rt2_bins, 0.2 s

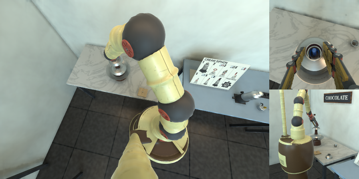R 631 364 346, 59 8 -80, 14 -99 0, 51. Camera 33 196 1069, 36 -1 -93, -1 -100 0

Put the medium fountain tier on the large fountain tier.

0 128 128 108 128 128 128 175
